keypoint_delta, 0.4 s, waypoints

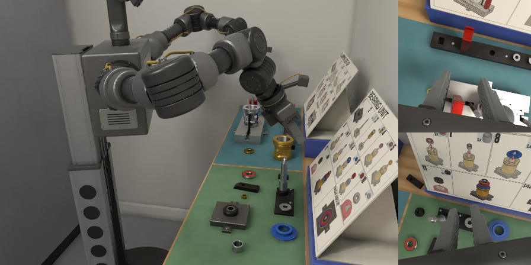R 245 364 848, 54 84 10, 19 0 -98, 19. L 291 404 1557, 48 87 -13, -25 0 -97, 42. Base. Camera 608, -1 37 93, 100 4 0

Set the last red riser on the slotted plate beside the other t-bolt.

R501500500499501500499501500 L570537485501501500501500500 B500500500
